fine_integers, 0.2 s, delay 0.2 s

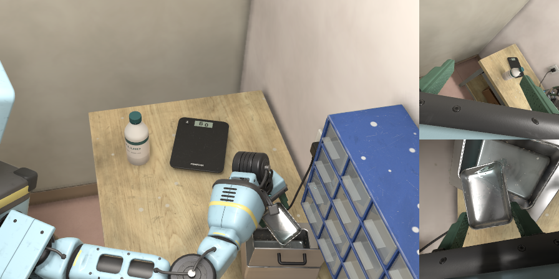R 475 -661 151, 16 -34 -93, -80 51 -32, 68. L 383 298 461, 77 -39 -50, -20 -90 39, 110. Camera -326 -759 1296, 63 23 -74, 39 -92 5
47492,-66058,15099,14318,-27067,5978,6848,38286,29777,46095,23941,43,12296,11000

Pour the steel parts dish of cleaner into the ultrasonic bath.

46825,-65607,16187,12851,-29185,8447,5869,38274,29780,46099,23941,44,12299,11000
